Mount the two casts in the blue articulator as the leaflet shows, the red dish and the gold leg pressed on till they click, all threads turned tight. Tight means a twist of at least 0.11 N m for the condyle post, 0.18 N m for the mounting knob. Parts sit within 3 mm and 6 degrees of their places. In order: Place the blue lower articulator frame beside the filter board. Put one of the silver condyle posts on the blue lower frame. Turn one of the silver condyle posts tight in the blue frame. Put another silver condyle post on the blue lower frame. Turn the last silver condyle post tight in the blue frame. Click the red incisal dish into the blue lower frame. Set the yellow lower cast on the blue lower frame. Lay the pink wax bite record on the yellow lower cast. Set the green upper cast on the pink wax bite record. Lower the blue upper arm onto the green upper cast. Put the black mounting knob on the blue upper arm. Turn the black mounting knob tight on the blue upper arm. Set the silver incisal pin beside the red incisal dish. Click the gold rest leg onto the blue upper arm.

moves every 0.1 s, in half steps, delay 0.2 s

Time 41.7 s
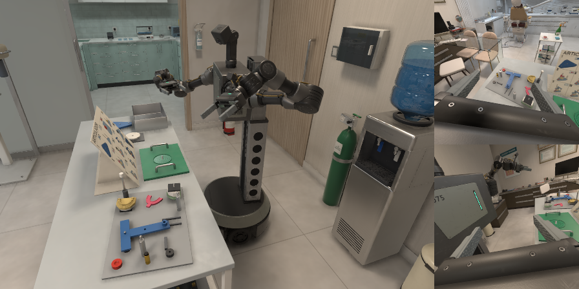C529 R441622636563507422422502437110e432649735 L496592461431538438444526578110e598591509

hold
R500498500 L500498500
R500490500e500490500 L500490500e500490500
R500480500e500480500 L500480500e500480500
R500470500e500470500 L500470500e500470500
R500464500e500464500 L502462501e500464500
R500454500e498456499 L500454500e500456500
R500446500e498452499 L500446500e499448502
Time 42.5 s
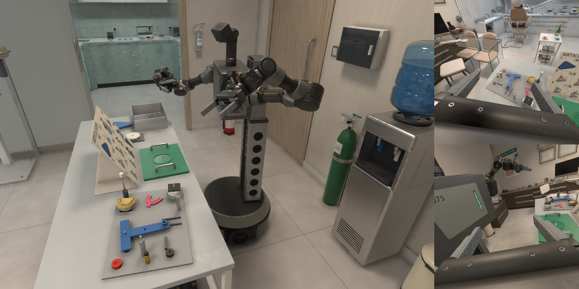C529 R441619636563507422422502437110e432645735 L496588461431538438444526578110e598587509

R502448501e498452499 L500446500e499448502
R502454501e500454500 L500452500e500454500
R500456500e500456500 L500456500e500456500
R500456500e500456500 L500458500e500458500
R500456500e500456500 L500458500e500458500
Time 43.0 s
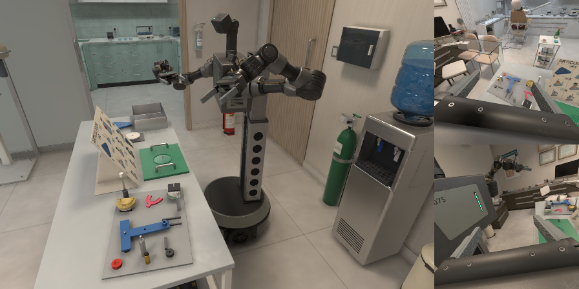C529 R441606636563507422422502437110e432634735 L496575461431538438444526578110e598575510

R500456500e500456500 L499456502e500458500
R500456500e500456500 L499456502e500456500
R499458502e500458500 L502456501e500458500
R500458500e500458500 L502458501e500458500
R500458500e500458500 L500458500e500460500
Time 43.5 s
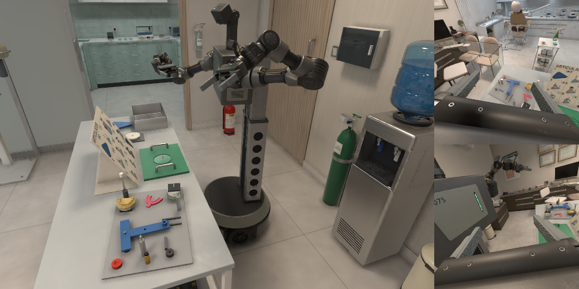C529 R441595636563507422422502437110e432622735 L496564461431538438444526578110e598563510

R500460500e500458500 L500460500e500460500
R500458500e500458500 L500458500e500458500
R500458500e500458500 L500458500e500458500
R502456501e500458500 L500456500e500456500
R502458501e500458500 L500458500e500458500
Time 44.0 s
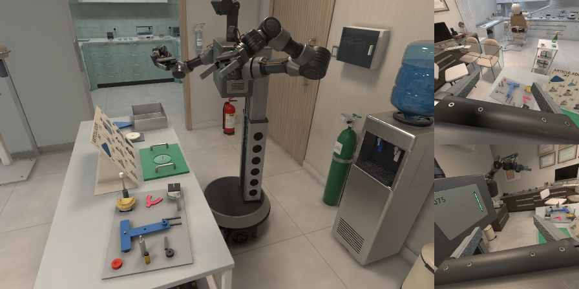C529 R441584636563507422422502437110e432611735 L496553461431538438444526578110e598553510

R500458500e500458500 L500458500e500458500
R500458500e500458500 L500458500e500458500
R500458500e500458500 L500458500e500458500
R500458500e500458500 L500458500e500458500
R500460500e500458500 L500458500e500460500
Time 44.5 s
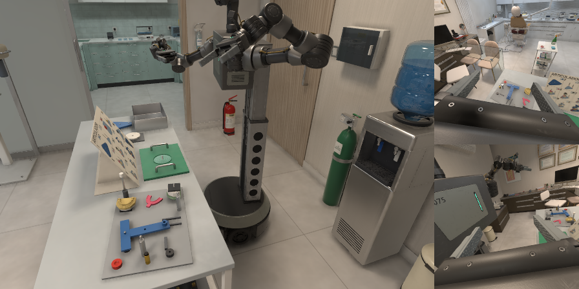C529 R441574636563507422422502437110e432601735 L496543461431538438444526578110e598542510

R500458500e500458500 L500458500e500458500
R499460502e502460501 L500462500e500460500
R499466502e503462502 L502466501e501464498
R500476500e503468502 L500474503e501474498
R500486500e502482501 L499484502e502482497
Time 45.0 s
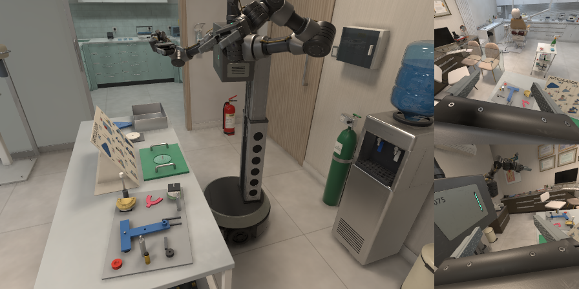C529 R441562636563507422422502437110e432590735 L496532461431538438444526578110e598531510

R500494500 L500494500
R500498500
hold
hold
hold
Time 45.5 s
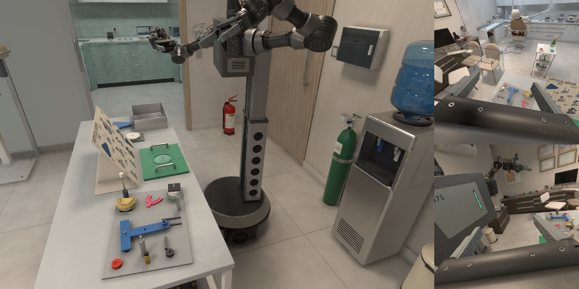C529 R441559636563507422422502437110e432586735 L496528461431538438444526578110e599527510

B500500498
B500500492
B501500482
B502500470
R498500503 L494498501 B503500459
L493498503 B503500449
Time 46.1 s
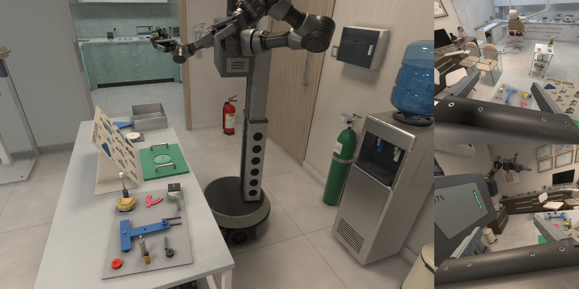C529 R441559638561507421421502439110e434586737 L492528462430538440445526580110e595527508

B504500441
B504500434
L499500502 B504500427
R501500503 B504500423
B505500421
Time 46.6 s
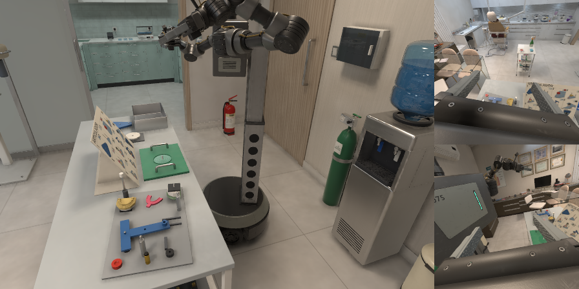C529 R442559658542507410409502458110e454585755 L452528475418538456464526590110e568527499

B506500417
B505500418
B505500420
B505500422
B505500427
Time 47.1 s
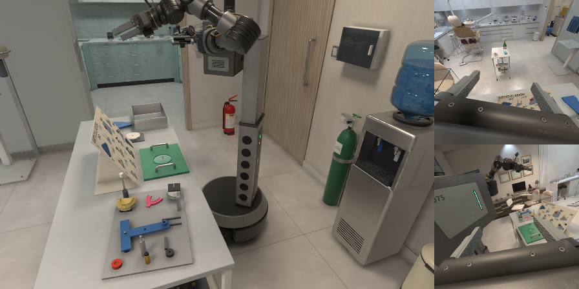C529 R450559685514507401401502486110e489585773 L406529506409538482492526596110e524527495

B504500435
B504500441
L502500498 B503500450
B502500459
R500498498 B502500471
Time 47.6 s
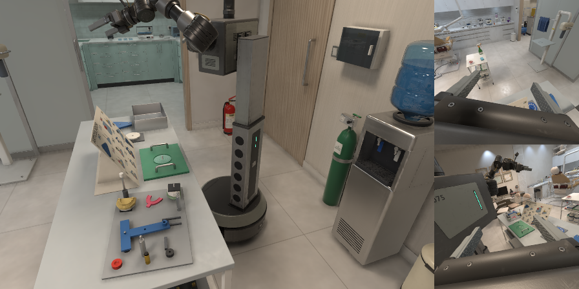C529 R462559704490507401401502510110e523586780 L377528541408538505515526595110e487527502

L503498495 B502500481
hold
R498500499 L501500496
hold
R501500498
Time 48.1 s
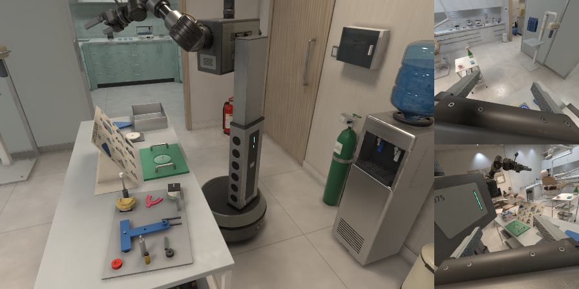C529 R467559709482507402402502518110e536585780 L369528553408538512523526594110e473527507

hold
hold
hold
hold
hold
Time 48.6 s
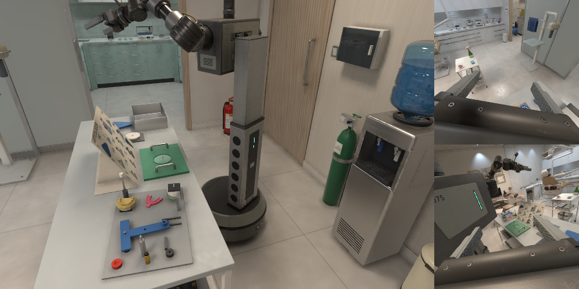C529 R467559709482507402402502518110e536586780 L370528553408538512523526594110e474527507

L493518512498500499460
L482538525497502495460
L466556537494502493460
L453566541494502491463
L440574542491504490500
L432578542491504488500
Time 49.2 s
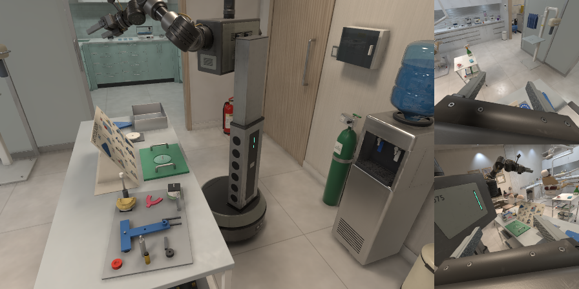C529 R467559709482507402402502518110e536586780 L366535557409541511524527593079e468527507

L428578541488504486500
L425580540488506485500
L424578540485508481500
L424578542484508479500
L426578543484510479500
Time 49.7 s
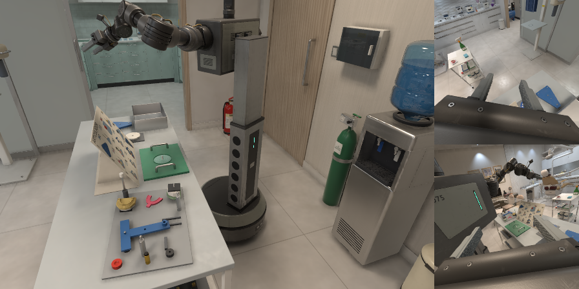C529 R467559709482507402402502518110e536586780 L349555568415552511531533589056e443527511

L428578543484512477500
L431580544481512476500
L436580547481514474500
L441582552480516472500
L446584557482516470500
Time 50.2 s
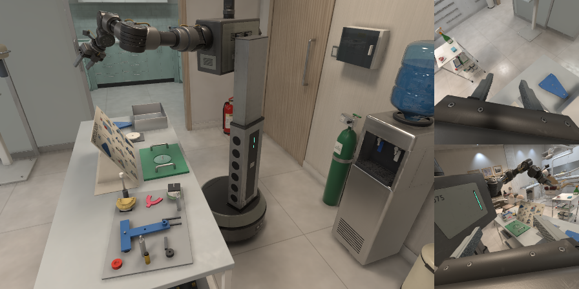C529 R467559709482507402402502518110e536586780 L330575579428569510546537580056e416533523

L454586561482518470500
L461588568484520469500e419548605
L473588571484520469500e432526604
L481584573486518470500e441506602
L494584576487518472500e451500599
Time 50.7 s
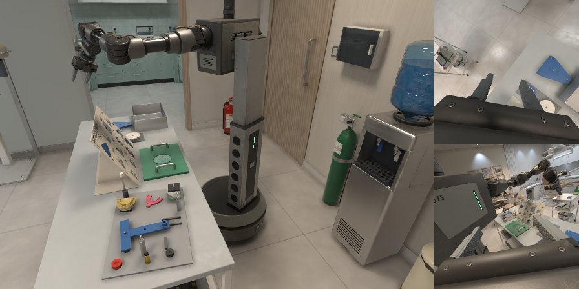C529 R466559709482507402402502518110e536585780 L317598593450586507568534565056e393548547

L503582578489518474500e459500599
L514582581492518475500e464498600
L522580577492516477500e471506598
L530576577493516479500
L539576579495514481500
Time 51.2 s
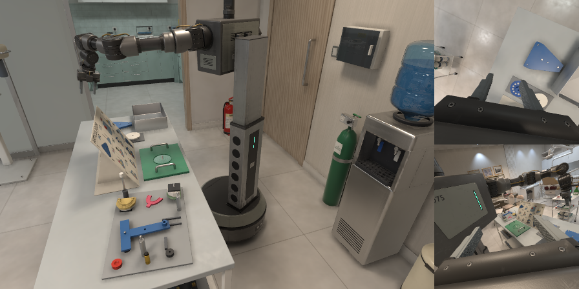C529 R467559709482507402402502518110e536586780 L315618611472596504583522551056e380549573

L546576577496512483500
L550578574496512484500
L552574567498510486500
L553574563499510488500
L545568548499508490500
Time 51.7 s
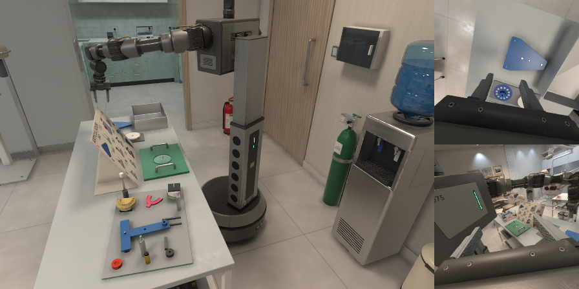C529 R467559709482507402402502518110e536585780 L325638631490599501592509539056e377556596

L536562536500506492500
L519550520
L511542510500502498500
L502526501
hold
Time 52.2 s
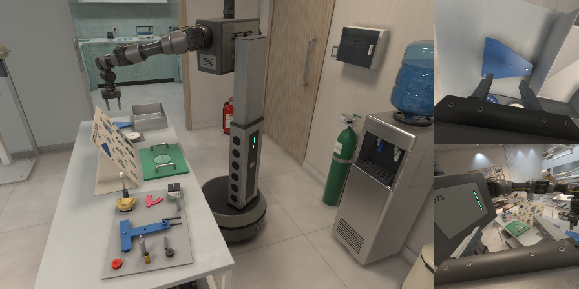C529 R467559709482507402402502518110e536585780 L336656644499600500595501532056e379566607

hold
L500498498
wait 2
L498524500
L496550501
L496570499
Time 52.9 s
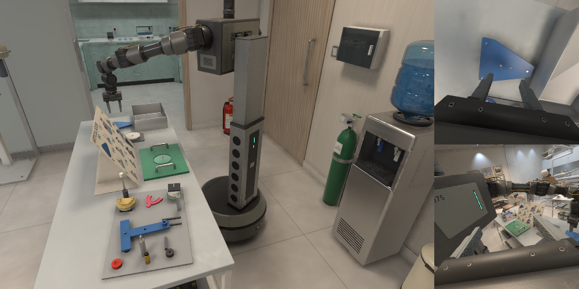C529 R467559709482507402402502518110e536585780 L336660644500600500595500532056e380568609

L496574499500498498500
L498568499500498500500
L497554503
L498540500
L498528500
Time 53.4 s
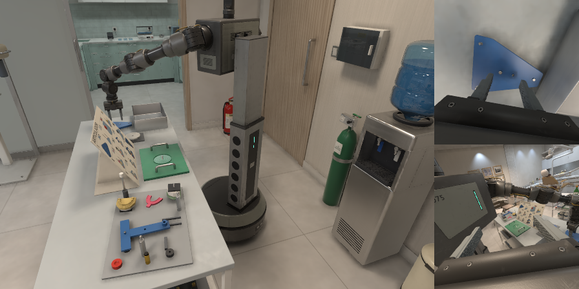C529 R466559709482507402402502518110e536585780 L336674644501600500594499533056e387578627

L498518500
hold
hold
hold
hold
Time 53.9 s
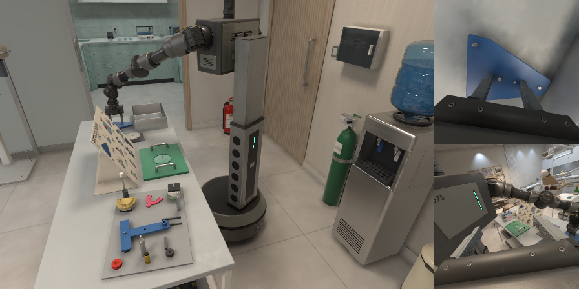C529 R467559709482507402402502518110e536585780 L335682644500600500594500533056e391584630

hold
L501500498500500500460
L500500498500500500460
L500500500500500500460
hold
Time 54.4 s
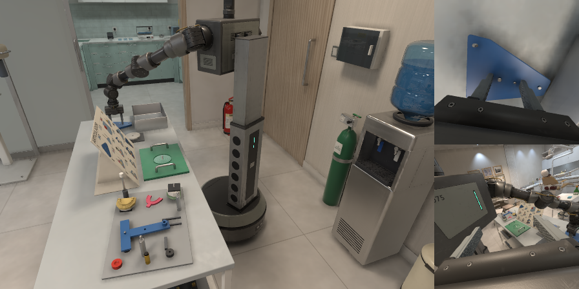C529 R467559709482507402402502518110e536585780 L335682644500600500594500533056e391584630

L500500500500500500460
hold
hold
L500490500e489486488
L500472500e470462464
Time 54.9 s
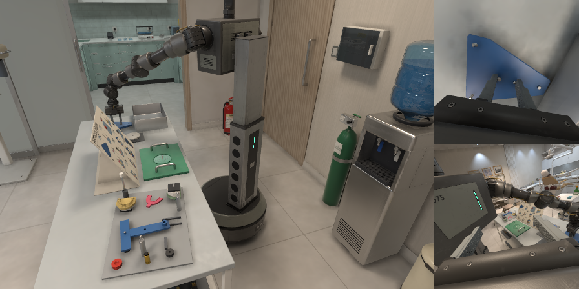C529 R467559709482507402402502518110e536585780 L335682644500600500594500533039e391584630

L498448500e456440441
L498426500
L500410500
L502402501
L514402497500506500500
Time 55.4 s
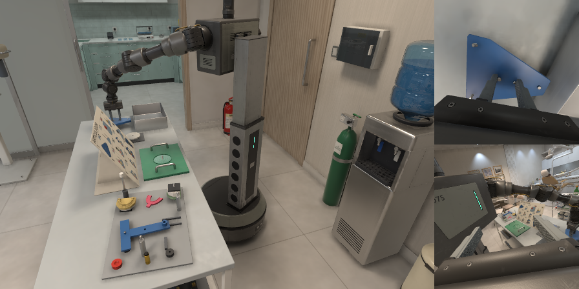C529 R466559709482507402402502518110e536586780 L335672644500600500594500533039e384574620

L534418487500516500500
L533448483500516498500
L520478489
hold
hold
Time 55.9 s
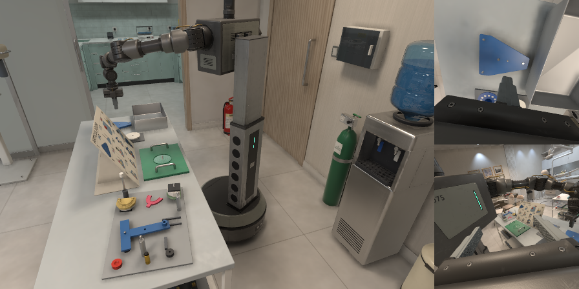C529 R467559709482507402402502518110e536586780 L340653642499600500597501526000e377558602

L493520506500498500540
L487538505500494500540
L485552506500492500540
L484556508500492500540
L484556508500494500527
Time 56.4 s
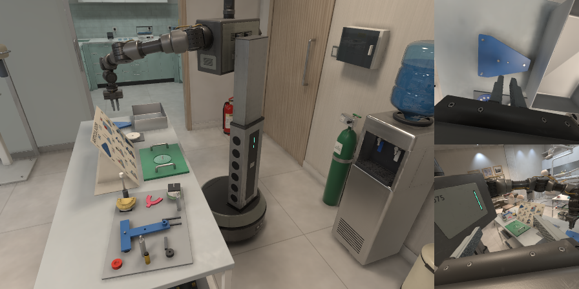C529 R467559709482507402402502518110e536586780 L339657643500600500596500527022e378560604

L485556508500494500500
L489554507500496502500
L493554504500496502500
L496552499
L498548500
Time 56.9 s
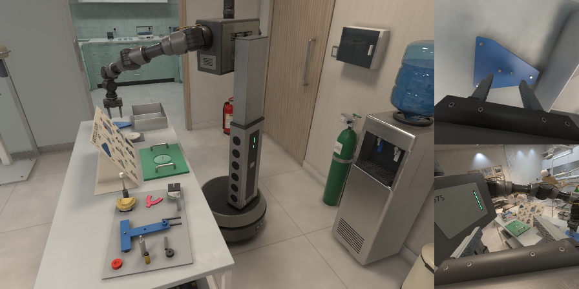C529 R467559709482507402402502518110e536586780 L335672645500600500595500532056e382571618

L499536502
L499524502
L500518500
L500514498
hold
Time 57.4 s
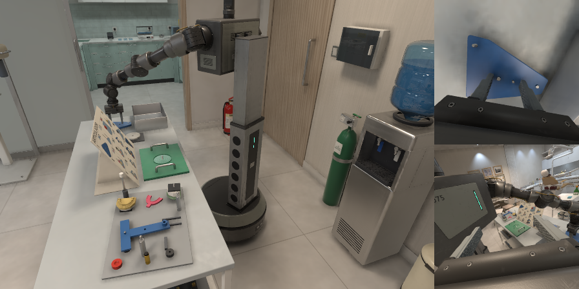C529 R467559709482507402402502518110e536585780 L335681645500600500594500533056e390583630

hold
hold
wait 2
L500504500500500500460
L500504500500500500460
L500504500500500500460
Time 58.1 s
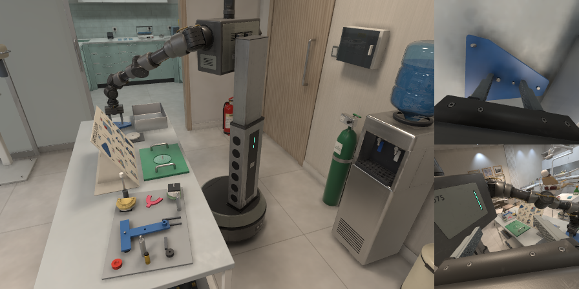C529 R467559709482507402402502518110e536586780 L335682645500600500594500533056e391584631

L502504500500502498460
hold
hold
L502504500500500500500
L502502500
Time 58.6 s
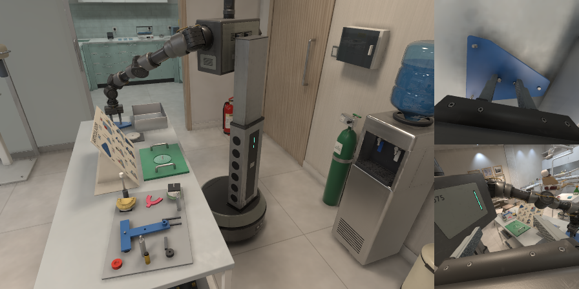C529 R467559709482507402402502518110e536586780 L334682645500600500595500533039e391584631

L502498500e491488488
L502494500e483480484
L502490500e483476482
L502482500e483476484
L500476500
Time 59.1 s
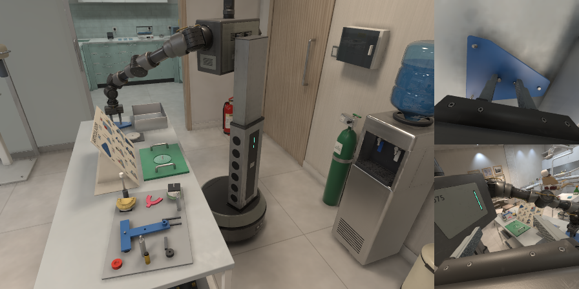C529 R466559709482507402402502518110e536586780 L334682645500600500595500533039e390582629

L498472500
L499472502
L500480500
hold
hold
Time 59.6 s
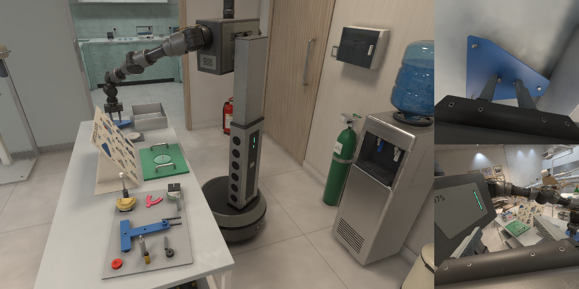C529 R466559709482507402402502518110e536586780 L335678645500600500595500533039e386577625

hold
L500470502
L500444502
L498426500
L501426498
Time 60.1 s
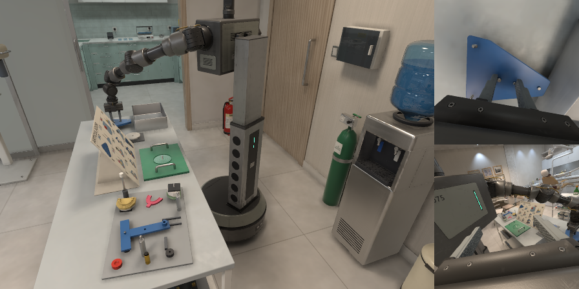C529 R466559709482507402402502518110e536586780 L335676645500600500595500533039e384574623

L505424497500502500500
L516424496500506500500
L534432487500514500500
L552444478500522500500
L571466470500530500500
